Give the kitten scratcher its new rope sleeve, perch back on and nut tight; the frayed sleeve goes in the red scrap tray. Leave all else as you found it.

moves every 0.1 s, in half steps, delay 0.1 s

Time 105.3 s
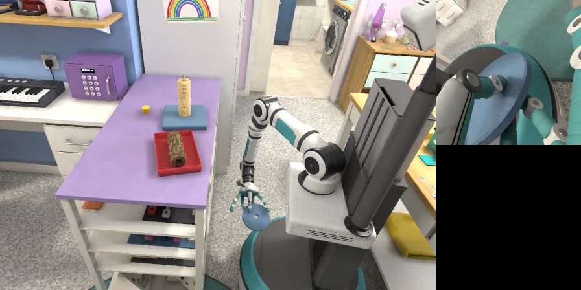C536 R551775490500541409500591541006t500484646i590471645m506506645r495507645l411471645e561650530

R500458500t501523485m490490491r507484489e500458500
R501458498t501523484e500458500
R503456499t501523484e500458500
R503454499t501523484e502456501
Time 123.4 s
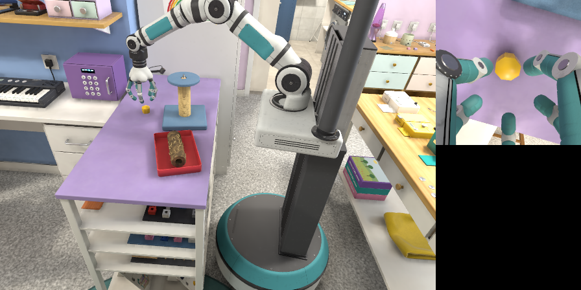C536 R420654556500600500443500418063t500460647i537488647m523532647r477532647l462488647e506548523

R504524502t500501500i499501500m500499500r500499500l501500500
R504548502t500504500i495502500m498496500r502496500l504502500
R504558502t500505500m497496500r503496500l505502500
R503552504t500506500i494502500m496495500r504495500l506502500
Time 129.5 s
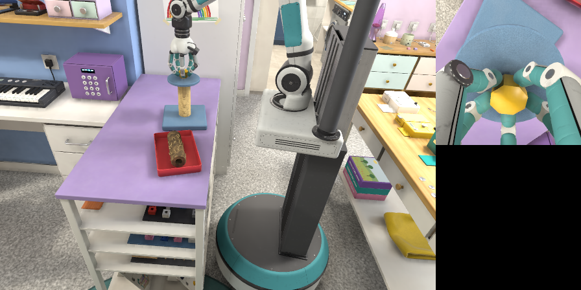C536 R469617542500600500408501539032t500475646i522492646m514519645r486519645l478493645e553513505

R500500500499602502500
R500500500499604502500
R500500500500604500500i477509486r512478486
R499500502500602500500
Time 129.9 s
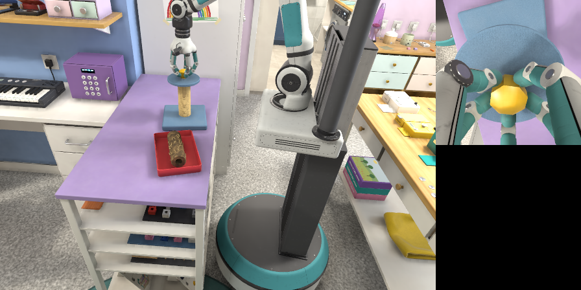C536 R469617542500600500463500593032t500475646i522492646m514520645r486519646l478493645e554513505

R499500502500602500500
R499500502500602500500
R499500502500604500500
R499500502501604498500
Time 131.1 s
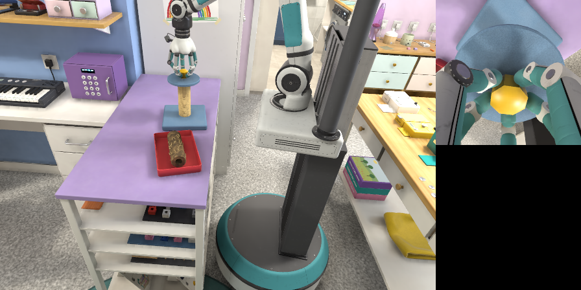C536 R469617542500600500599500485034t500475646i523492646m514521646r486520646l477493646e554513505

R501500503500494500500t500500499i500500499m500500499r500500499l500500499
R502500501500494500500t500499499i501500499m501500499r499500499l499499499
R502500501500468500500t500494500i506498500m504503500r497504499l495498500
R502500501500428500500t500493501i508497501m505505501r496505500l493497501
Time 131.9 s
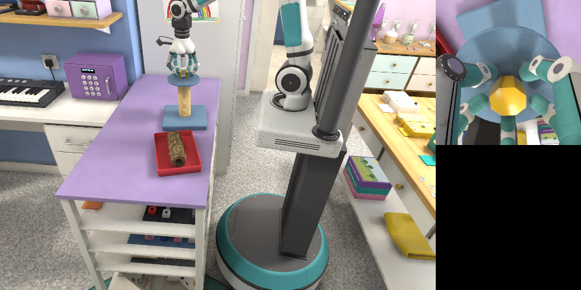C536 R468618542500600500587500550050t500467646i531490646m520527646r481526646l469490646e553513505

R502498501497398501500
R503498499497398501500
R504500502500398500500
R504498502500398500500
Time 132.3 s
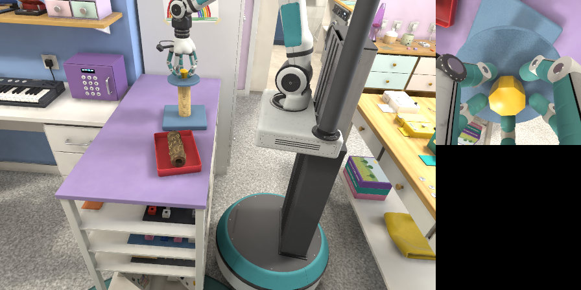C536 R468618542500600500526500597050t500467646i531490646m519527647r480527646l469489646e553513505

R502498501500398500500
R502498501500400500500
R503500499500400500500
R502500501500398500500
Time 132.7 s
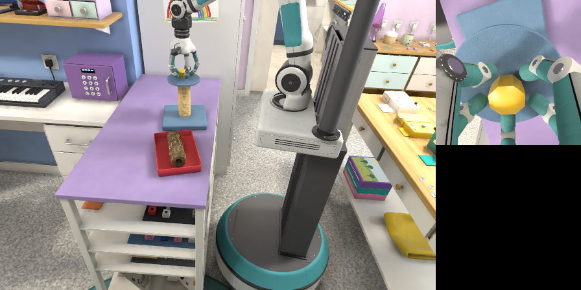C536 R468618542500600500450500587050t500467646i531490646m519527647r480527646l469489646e553513505

R502498501499398502500
R502498501499398502500
R504498502500398500500
R504498502500398500500
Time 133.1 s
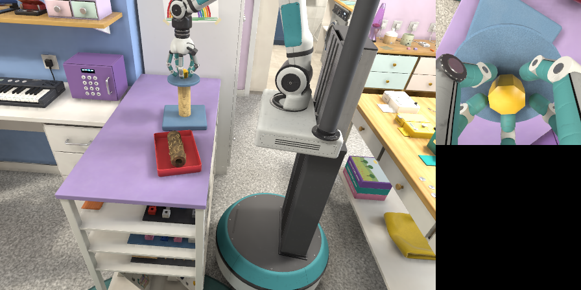C536 R468618542499600500404499527050t500467646i531490646m519527647r480527646l469489646e554513505

R502498501500400500500
R502498501500400500500
R503498499500398500500
R503500499500398500500
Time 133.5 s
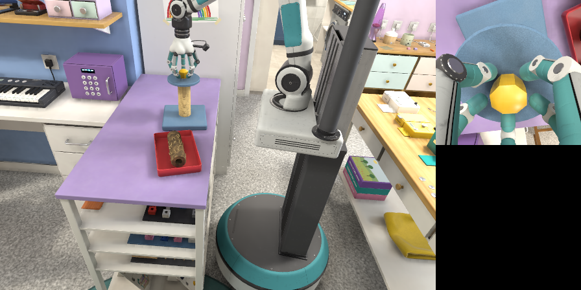C536 R468618542500600500418500443050t500467646i531490646m519527647r480527646l469489646e553513505

R502500501500398500500
R502498501500398500500
R504498502499398502500
R504498502499398502500
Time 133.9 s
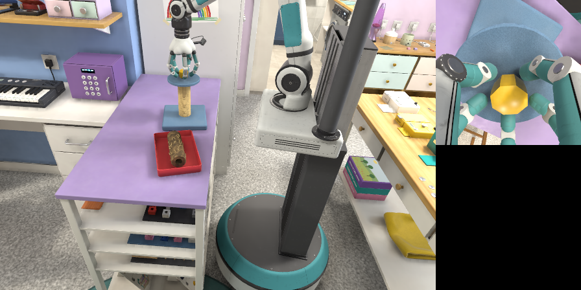C536 R468618542500600500473500404050t500467646i531490646m519527647r480527646l469489646e553513505

R502498501500400500500
R502498501500400500500t500502500i498500500m498497499r501499500l502501500
R502498501500398500500t500505500i495501500m497496499r503496500l505502500
R503498499499410502500t500509500i492503500m497496499r505493500l508503500
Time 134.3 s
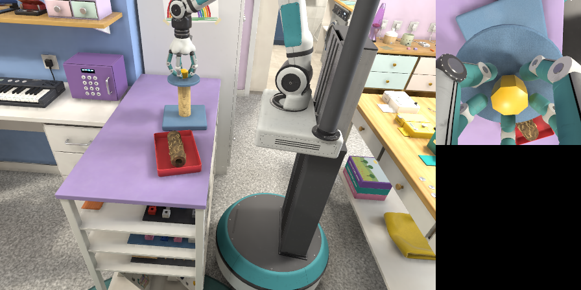C536 R468618542500600500548500412049t500467646i531490646m519526647r480526646l469490646e553513505

R503498499499450502500t500504500i496501500m497497500r506493500l504502500
Rt500504500i496502500m498497500r503497500l504502500
Rt500503500i500499500r502497500l504501500
Rt500501500i498500500m500499500r501499500l501500500
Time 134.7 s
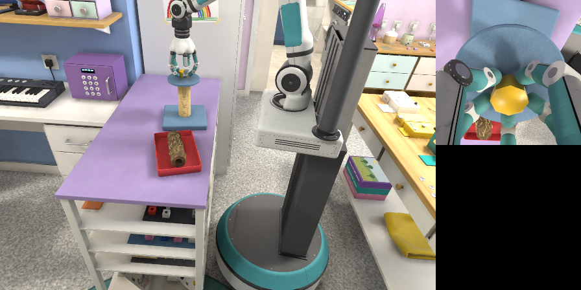C536 R468617542500600500579500439036t500475646i526492647m516522646r485520647l475492647e554513505

Rt500505497i490503495m494492496r506492495l509503495
Rt500511494i481506490m489485491r511485490l517506490
R503500504t500512494m489485490r511485490l517506490
Rm489486491
Rr511485491l517506491
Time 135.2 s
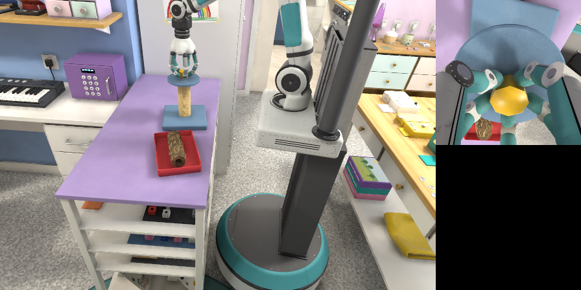C536 R468618542500600500579500439032t500477645i523493646m515520645r486519645l477493645e553513505

Rt500512494i480506489m488484490r513483489l519507489
Rt500514493i478507488m486482488r514481487l522507488
Rt500515492i476508486m485480487r515480486l523508486
R503498504500530500500
R503498504500574500500
R503496504500598500500
R503496504500604500500
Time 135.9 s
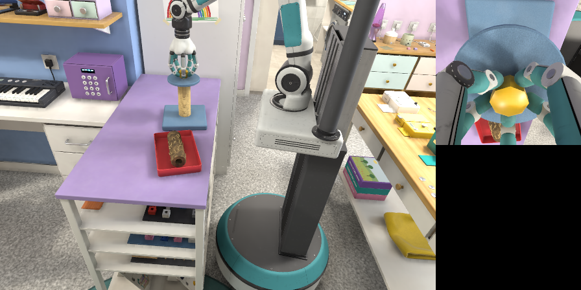C536 R468618542500600499561500421031t500477645i523493645m515520645r486519645l478493645e553513505

R504496502501604498500
R502496501501604498500
R502496501502602501500
R502496501502602501500
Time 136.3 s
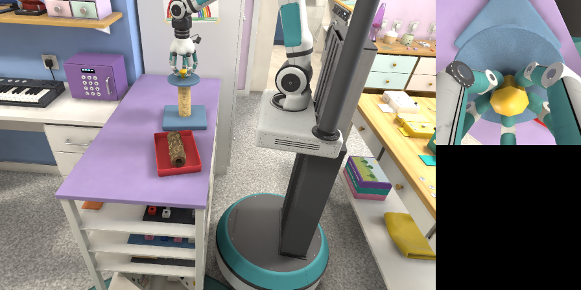C536 R468618542500600500486500401031t500477645i523493646m515520645r486519645l478493645e553513505

R502496501500602500500
R502496501500602500500
R502496501500604500500
R502496501500604500500
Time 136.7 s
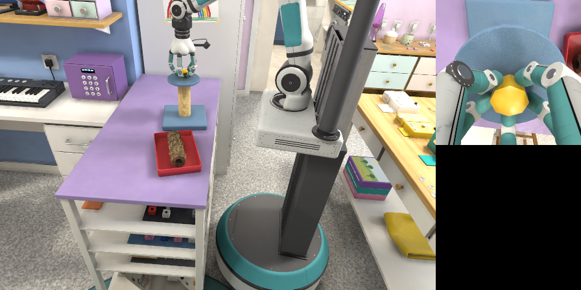C536 R469618542500600500420500440031t500477645i523493646m515520645r487519645l478492645e553513505

R502496501500602500500i476507486m484482486l522509487
R502496501500602500500
R502496501500604500500
R499496502500604500500
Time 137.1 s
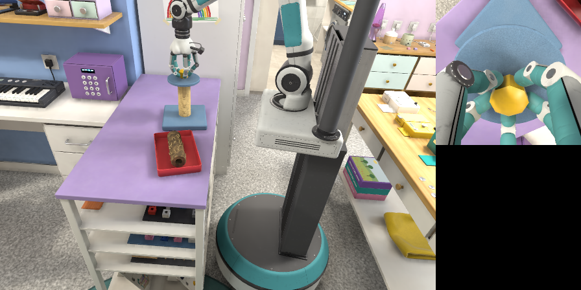C536 R469618542500600500401500514031t500477645i523492646m515520645r486518645l478492645e553513505

R499496502500602500500
R499496502500602500500
R499496502502602501500
R499496502502602501500
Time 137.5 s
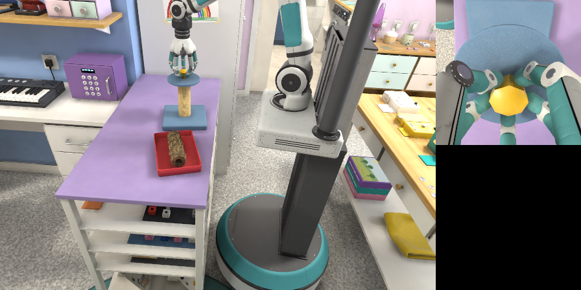C536 R469618542501600500440501580031t500477645i523492646m515520645r486518645l477492645e553513505

R499496502499604502500
R501496503499604502500
R501496503502602501500
R499496502502602501500
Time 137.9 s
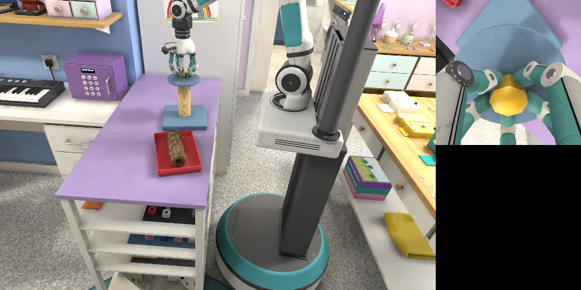C536 R469618542500600500515500599031t500477645i523492646m515520645r486518645l477492645e553513505

R500496504500604500500
R500496504500604500500
R500496504502602501500
R501496503502602501500
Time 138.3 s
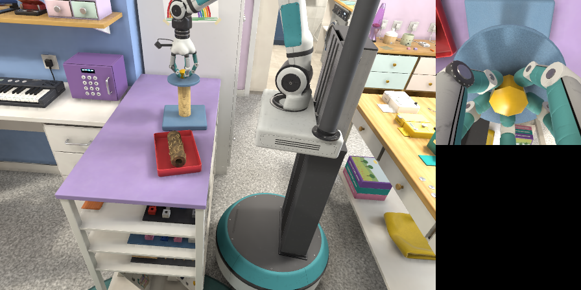C536 R469618542500600500581500559031t500477645i523492646m514520645r486518645l477492646e553513505

R501496503500602500500
R500496504500586500500t500510495i485505493m490489493r510488492l514506493
R501494503502544501500t500502499i497501499m498498499r502498499l503501499
Rt500499500i500499500m501500500r499500500l500499500
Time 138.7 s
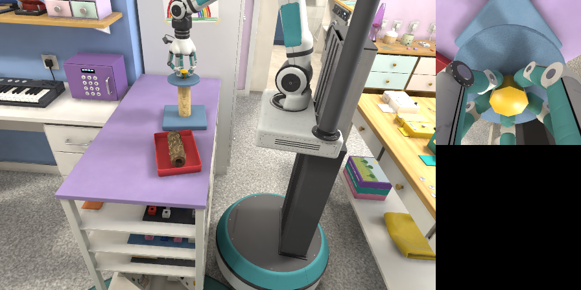C536 R469618542500600500599500490031t500477645i523493646m514520645r486519646l477492646e553513505

R503496504500496500500t500499500i500499500l500499500
R503496504500494500500t500499499i500499499m500500499r500500499l500500499
R503498504500494500500t500499499i501500499l500500499
R502498501500478500500t500496500i504499500m502503500r499502499l497499499
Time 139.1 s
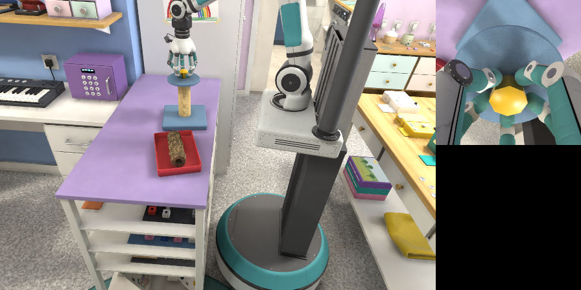C536 R468618542500600500599500487036t500475645i524492646m516521646r483520646l475491647e553513505

R502498501500442500500t500494501i506498501m504505501r497506500l495498500
R504498502500412500500t500494501r497507500l494499500
R504498502500400500500t500496501m502503501l496499501
R503500499500398500500r499502501
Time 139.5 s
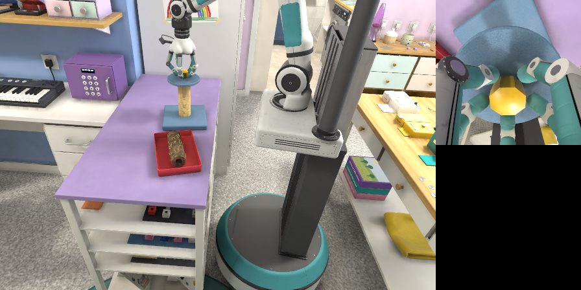C536 R468618542500600500596500527046t500469646i529491646m519525646r481525646l470490646e553513505

R503500499497398501500i502500500
R502498501498398499500
R504498502500398500500
R502498501499398502500t500499500
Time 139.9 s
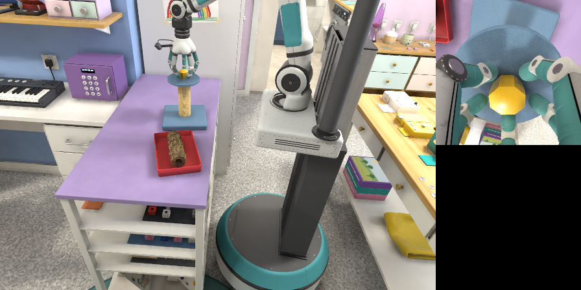C536 R468618542500600500549500587050t500468646i531490647m519527646r480527647l468489647e553513505

R502498501499398502500
R502498501500400500500
R504498502500400500500
R502500501500398500500
